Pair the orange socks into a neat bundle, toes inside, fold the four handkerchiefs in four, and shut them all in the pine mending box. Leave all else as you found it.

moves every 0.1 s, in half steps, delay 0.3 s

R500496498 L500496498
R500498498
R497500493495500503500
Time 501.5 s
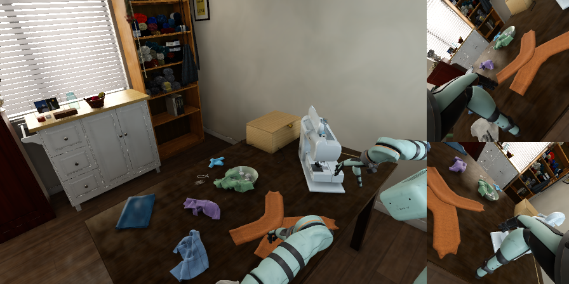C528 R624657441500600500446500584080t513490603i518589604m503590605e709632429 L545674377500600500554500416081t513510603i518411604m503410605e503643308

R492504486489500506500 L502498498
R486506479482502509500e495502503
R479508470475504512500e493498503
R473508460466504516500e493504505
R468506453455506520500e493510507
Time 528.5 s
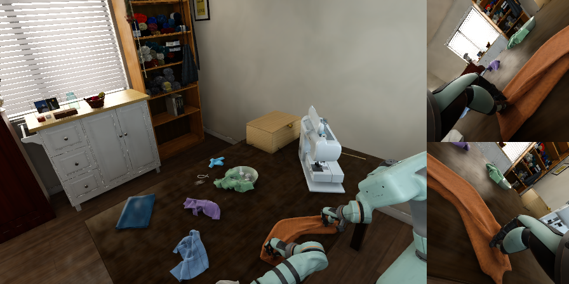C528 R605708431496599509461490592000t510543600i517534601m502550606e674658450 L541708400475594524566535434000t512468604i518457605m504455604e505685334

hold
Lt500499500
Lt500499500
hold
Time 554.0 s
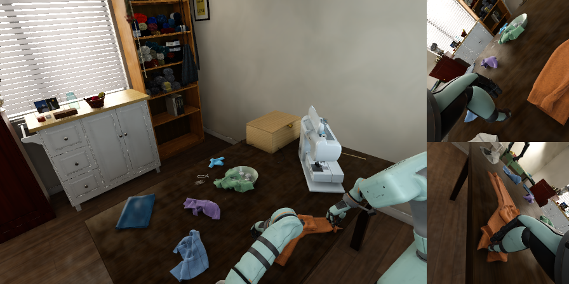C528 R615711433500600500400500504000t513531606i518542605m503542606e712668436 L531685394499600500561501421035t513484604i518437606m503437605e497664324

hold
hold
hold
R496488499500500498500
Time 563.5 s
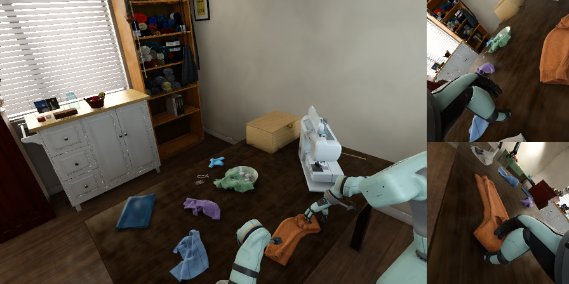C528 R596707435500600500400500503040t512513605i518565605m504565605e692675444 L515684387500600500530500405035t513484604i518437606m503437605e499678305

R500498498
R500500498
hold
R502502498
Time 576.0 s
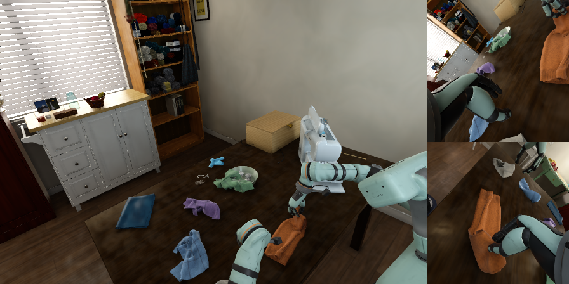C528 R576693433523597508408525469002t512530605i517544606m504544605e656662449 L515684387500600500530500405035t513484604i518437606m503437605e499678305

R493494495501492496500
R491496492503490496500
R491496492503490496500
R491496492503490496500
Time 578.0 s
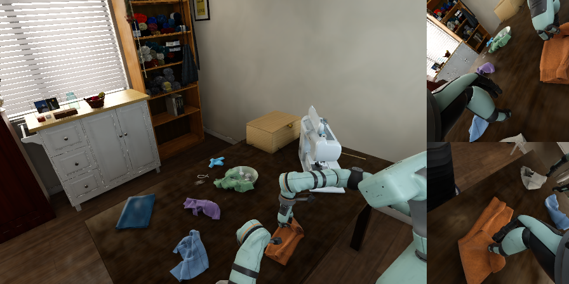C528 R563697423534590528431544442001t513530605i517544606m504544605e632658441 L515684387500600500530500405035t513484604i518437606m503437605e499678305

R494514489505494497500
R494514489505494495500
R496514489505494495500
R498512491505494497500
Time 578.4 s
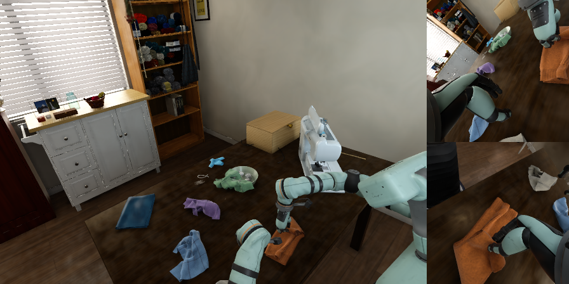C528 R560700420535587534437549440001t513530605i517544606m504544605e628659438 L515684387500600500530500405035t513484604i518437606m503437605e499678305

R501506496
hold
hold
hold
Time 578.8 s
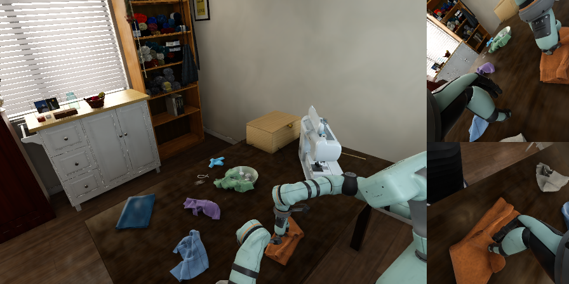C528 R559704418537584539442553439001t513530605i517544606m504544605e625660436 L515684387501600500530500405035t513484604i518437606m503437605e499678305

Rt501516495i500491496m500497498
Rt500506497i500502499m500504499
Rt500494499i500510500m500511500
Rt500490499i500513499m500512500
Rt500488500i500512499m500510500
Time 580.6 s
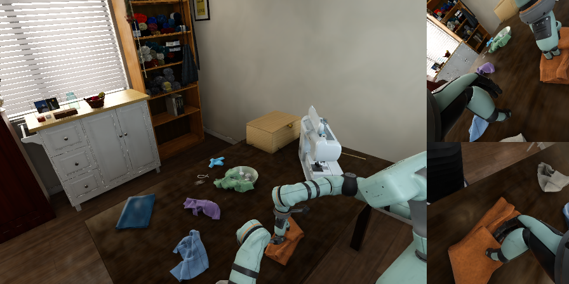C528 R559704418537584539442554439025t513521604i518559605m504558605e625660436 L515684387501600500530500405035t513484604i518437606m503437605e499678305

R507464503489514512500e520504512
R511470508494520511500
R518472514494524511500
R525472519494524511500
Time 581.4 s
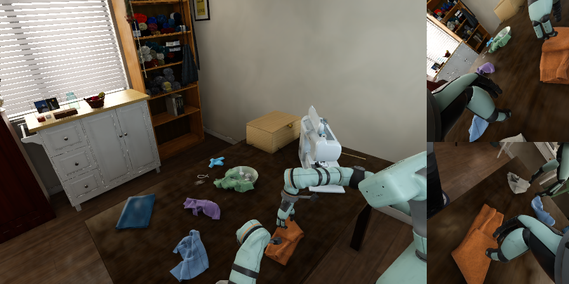C528 R562690420527594519420533449025t513521604i518559605m504558605e636657443 L515684387501600500530500405035t513484604i518437606m503437605e499678305

R548482538494528511500
R548484538494526511500
R546486535496526511500
R546488533498528510500
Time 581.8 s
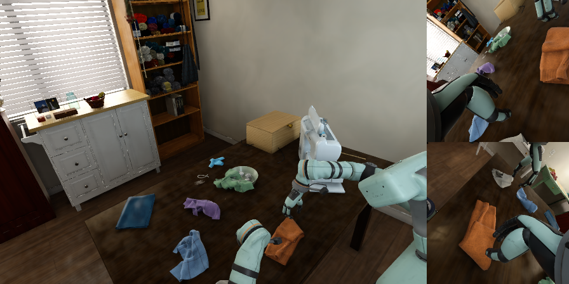C528 R570686428519598509408521466025t513521604i518559605m504558605e651658448 L515684387501600500530500405035t513484604i518437606m503437605e499678305

R546490533498528508500
R545490533498526508500e557508501
R545492533498524508500
R545492533500524508500
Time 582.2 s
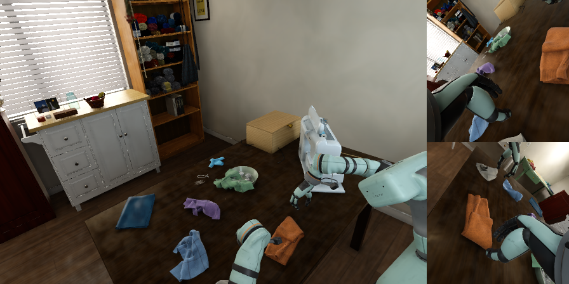C528 R580683436512599503402512486025t513521604i518559605m504558605e667658450 L515684387501600500530500405035t513484604i518437606m503437605e499678305

R545492531501524506500
R543494531501522506500
R539496528499518506500
R536496525499516504500
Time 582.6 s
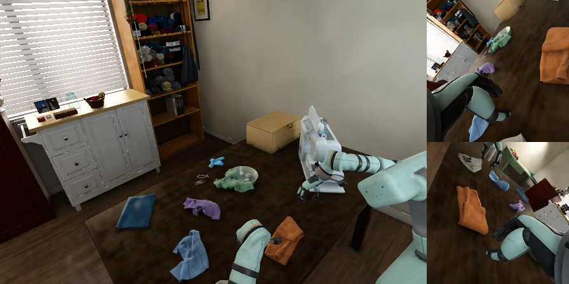C528 R590682443505600501400505505025t513521604i518559605m504558605e680658450 L515684387501600500530500405035t513484604i518437606m503437605e499678305

R522496514502510502500
hold
hold
hold
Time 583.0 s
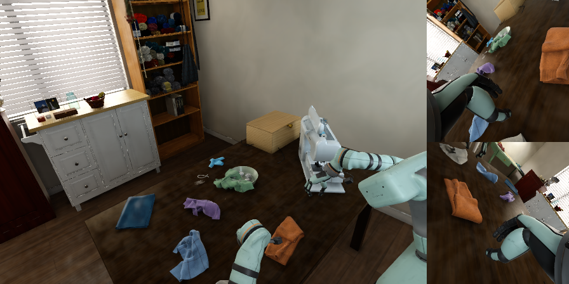C528 R598681450501600500402501520025t513521604i518559605m504558605e692657447 L515684387500600500530500405035t513484604i518437606m503437605e499678305

hold
L510500502500508500500t500498500i500503500m500501500
L520504504502518500500t500493499i500506499m500502499
L523508507502522500500t500499500i500501500m500501500
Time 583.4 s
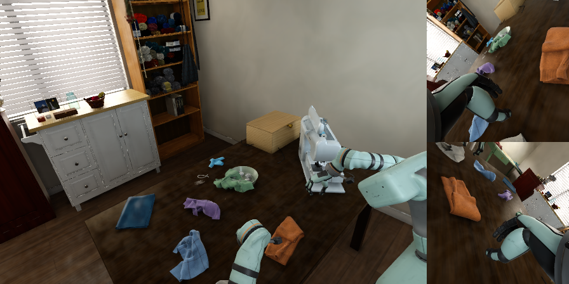C528 R599681450500600501402500522025t513521604i518559605m504558605e693657447 L515684387500600500530500405035t513484604i518437606m503437605e499678305

L525510509502524500500
L529510510504526499500i500497500
L531510508504528499500e517538520
L531510508502528500500e518536524
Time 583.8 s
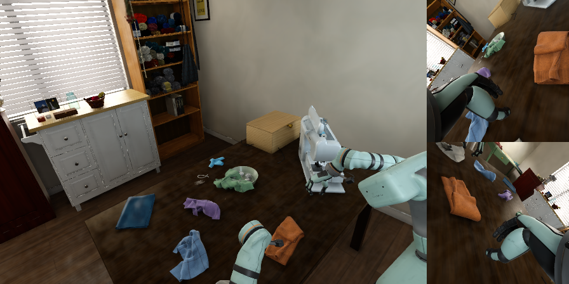C528 R599681450501600501402500521025t513521604i518559605m504558605e693657447 L518685388500600501520501402029t513481604i518441605m503438605e500681307

L533510510502530500500
L533510510504532499500
L533512510504532499500
L533512510502530498500
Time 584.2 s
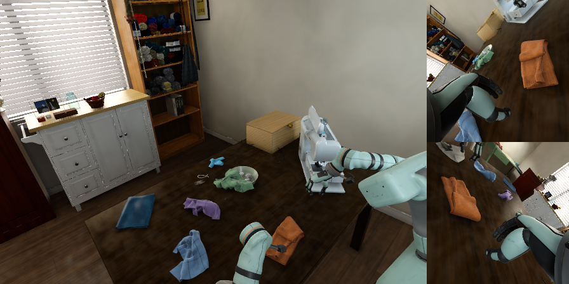C528 R599681450501600501402500521025t513521604i518559605m504558605e693656447 L524688391501600503499503400032t513483604i518438605m503438605e503688310

L533510510502530498500
L531510510504530501500e519528526
L531510510504528501500
L529510510502526498500
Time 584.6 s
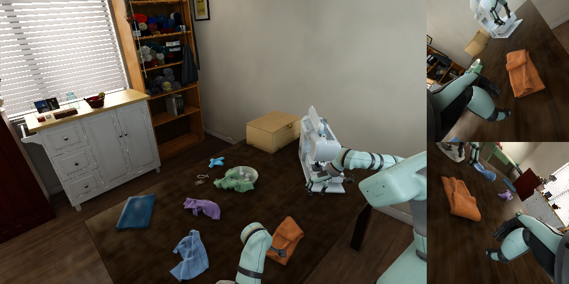C528 R599681450501600501402500521025t513521604i518559605m504558605e693656447 L532691393503600505475505403033t513483604i518438605m503438605e506694315

L527508507502524498500
L523506507502522500500
L519506506502520500500
L511502504502512498500
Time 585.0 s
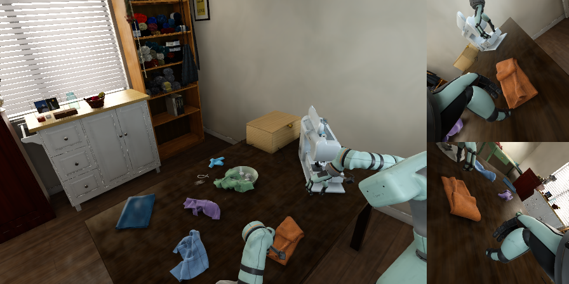C528 R599681450501600501402500521025t513521604i518559605m504558605e693656447 L538694396504600506454508411033t513483604i518438605m503438605e509698319

hold
L500500502
hold
hold
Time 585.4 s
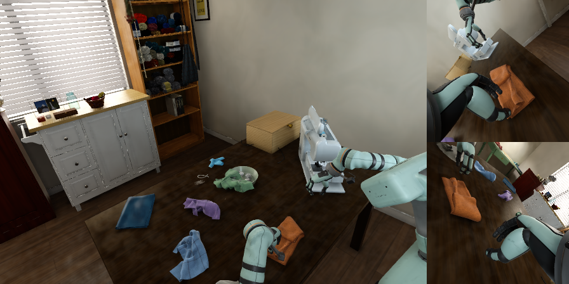C528 R599681450500600501402500521025t513521604i518559605m504558605e693656447 L542696397505600507442509419033t513483604i518438605m503438605e511700322

Le476472485
Le454436467
Le448416461
Le454408465
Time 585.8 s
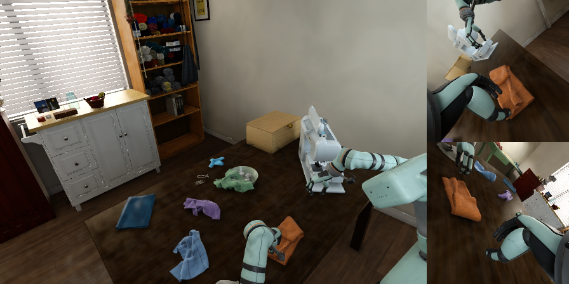C528 R599681449500600501402500521025t513521604i518559605m504558605e692657447 L543696397505600507442509419033t513483604i518438605m503438605e511700322

Le463406470
Le472404476
Le479408484
Le486412489
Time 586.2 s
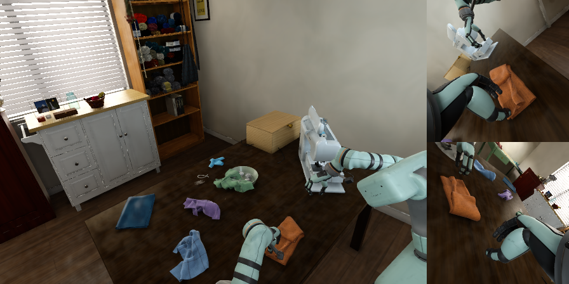C528 R599681450501600501402500522025t513521604i518559605m504558605e693657447 L542696398505600507442509419033t513483604i518438605m503438605e500683315

Le493420495
R502496498 Le498446500
hold
hold
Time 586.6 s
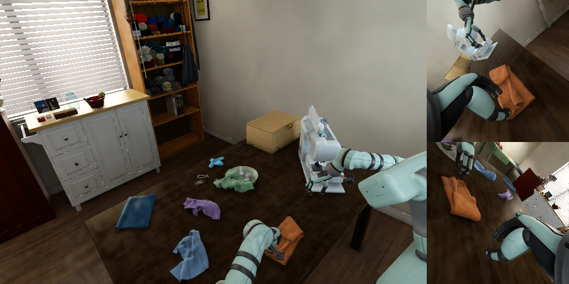C528 R599681450501600501402501522025t513521604i518559605m504558605e693657447 L542696398505600507442509419033t513483604i518438605m503438605e495662310

hold
hold
L502506500
L502518502
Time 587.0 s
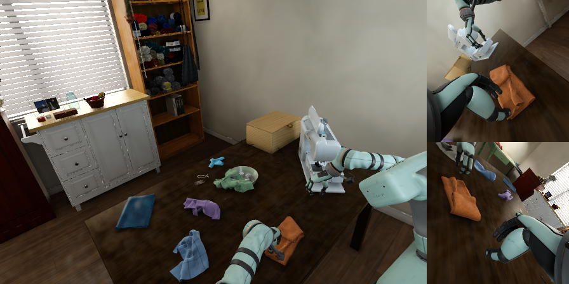C528 R599681450501600501402500521025t513521604i518559605m504558605e693656447 L542696397505600507442509419033t513483604i518438605m503438605e495655310

L504524503500502500500
L504526503500504502500
L503526505
L503526505500502500500
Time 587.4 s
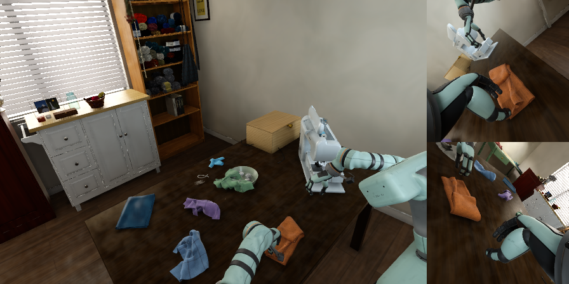C528 R599681450500600501402500521025t513521604i518559605m504558605e693656447 L542698398506600507442509419033t513483604i518438605m503438605e495656310

L504524503
L504520503502502500500
L502510500
hold
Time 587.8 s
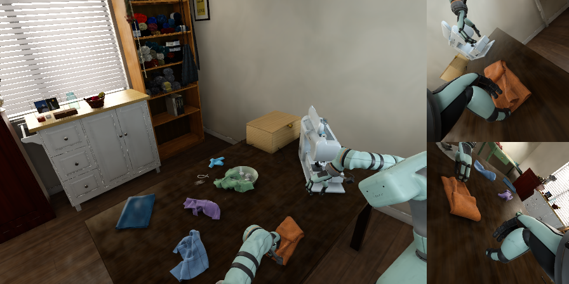C528 R599681450501600501402500521025t513521604i518559605m504558605e693656447 L543705399505600507440509420033t513483604i518438605m503438605e495661312

hold
hold
L502498498
L502500498
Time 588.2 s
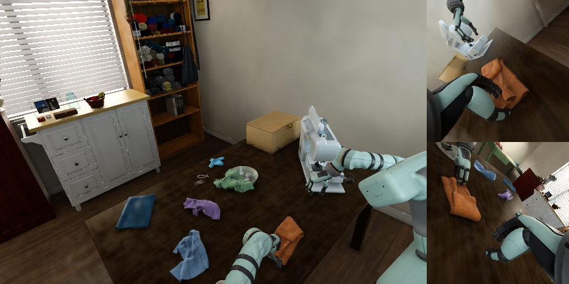C528 R599681450501600501402500521025t513521604i518559605m504558605e693656447 L543708400505600507440509421033t513483604i518438605m503438605e495663312

hold
L500500498
hold
hold
L502498500
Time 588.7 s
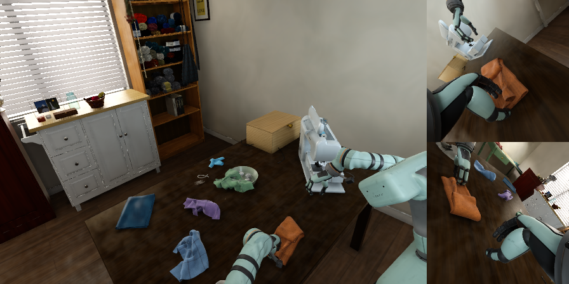C528 R599681450501600501402500521025t513521604i518559605m504558605e693656447 L543708400505600507440509421033t513483604i518438605m503438605e495663312

L502500500
hold
L500500498
hold
L502498498
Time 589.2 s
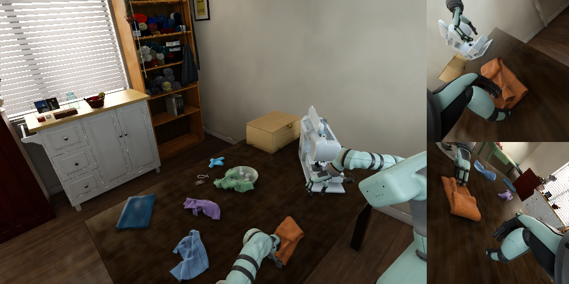C528 R599681450501600501402500521025t513521604i518559605m504558605e693656447 L543709400505600507440509421033t513483604i518438605m503438605e496663313

hold
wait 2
L500498498
L500500498
L502502498
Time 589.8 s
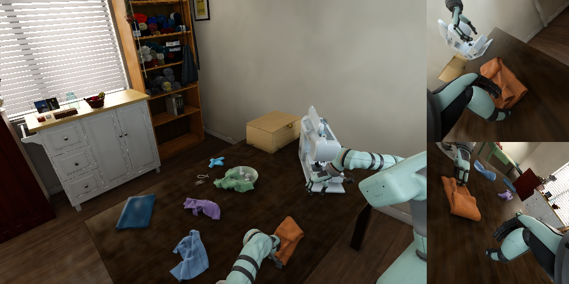C528 R599681450501600501402500521025t513521604i518559605m504558605e693656447 L543709400505600507440509421033t513483604i518438605m503438605e496664313

L502502498
hold
hold
hold
L502500498
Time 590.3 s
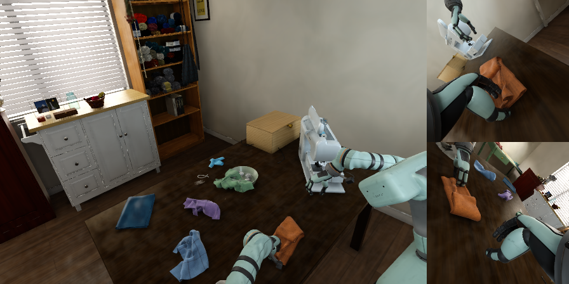C528 R599681450501600501402500521025t513521604i518559605m504558605e693656447 L543710400505600507440509421033t513483604i518438605m503438605e496664312

hold
L500500500
hold
L502500498
hold
L500502498t500501500
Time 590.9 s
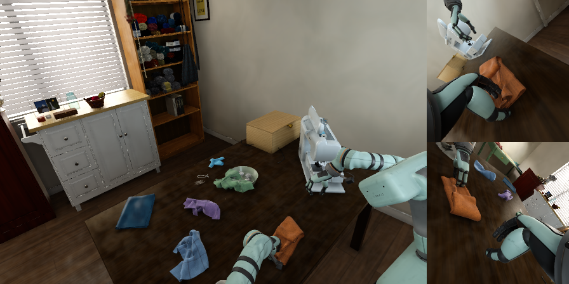C528 R599681450501600501402500521025t513521604i518559605m504558605e693656447 L543711400505600508440509421033t513483604i518438605m503438605e496664313

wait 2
Lt500498500i500502500m500503500
L502500500t500496500i500505500m500505500
L504500503
L504500503500500500500i500505500m500505500
L504500503t500497500i500505500m500505500
L504502503t500497500i500505500m500505500
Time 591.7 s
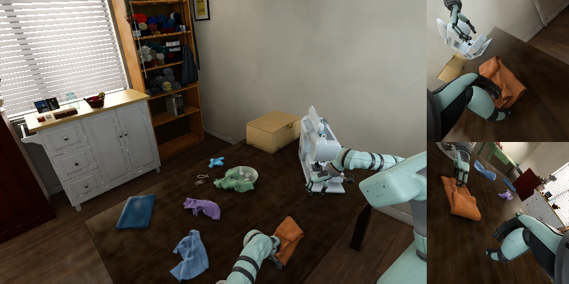C528 R599681450501600501402500521025t513521604i518559605m504558605e693657447 L543711400505600507440509421028t513482604i518441605m503441605e496664313

L504502503t500496500i500505500m500505500
L504500503i500505500m500505500
L504502503t500496500i500505500m500505500
L504502503t500496500i500506500m500505500
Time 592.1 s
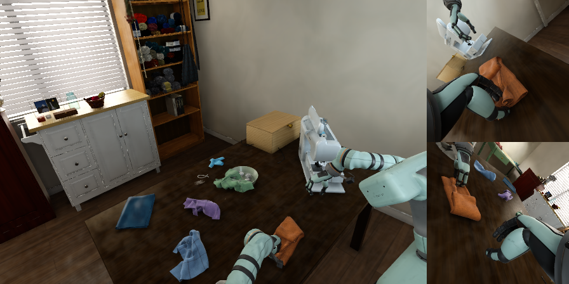C528 R599681450500600501402500521025t513521604i518559605m504558605e693656447 L544711401505600507440509421021t512480604i518446605m503446605e496665314

Lt500496500i500506500m500505500
L502502500t500496500i500506500m500505500
L504502503t500495500i500507499m500505500
L504502503t500495500i500507499m500505500
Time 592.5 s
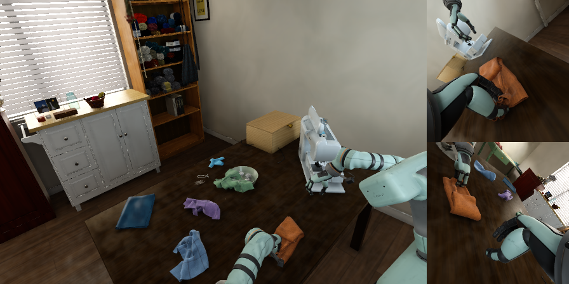C528 R599681450500600501402500521025t513521604i518559605m504558605e693656447 L545711402505600508440509421011t513475604i518451606m503451605e496665315

L502502500t500495500i500506498m500505500
Lt500493500m500505500
Lt500496499i500501500m500501500
Lt501490497i499505498m500503498
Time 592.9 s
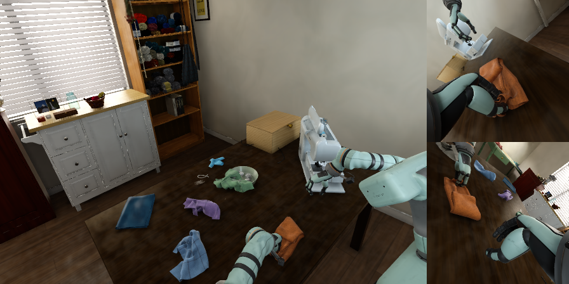C528 R599681450501600501402500521025t513521604i518559605m504558605e693657447 L546710403505600507440509421003t513473605i518457606m503457605e496666316

Lt501484495i499510497m501505498
L500500500t502482494i498511496m501506498
Lm501505498
L500502498t502482494i498511496
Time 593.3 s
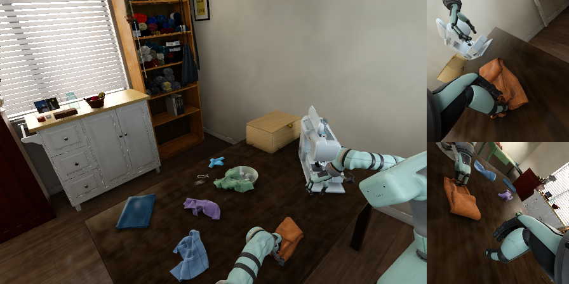C528 R599681450500600501402500521025t513521604i518559605m504558605e693656447 L546710403505600507440509421001t513472605i518458605m503459605e496666316

hold
hold
hold
L500496498
